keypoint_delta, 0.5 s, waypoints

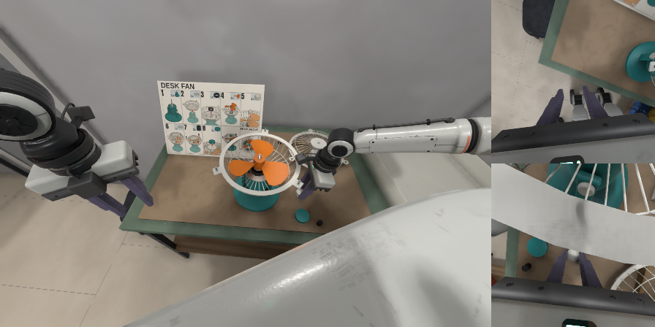R 214 553 306, -12 99 0, 6 0 100, 30. L -259 361 164, 0 100 0, 91 0 42, 49. Base. Head -21 51. Camera 581, 0 78 63, 100 0 0

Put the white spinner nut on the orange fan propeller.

R500423501503501529497501468 B500500500
